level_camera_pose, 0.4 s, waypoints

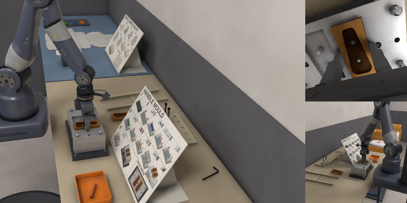R -222 793 1170, 0 100 0, 32 0 -95, 46. Base. Camera 899, 4 49 87, 100 -7 0
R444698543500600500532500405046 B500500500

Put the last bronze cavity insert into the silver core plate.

R445699543500600500532500405061
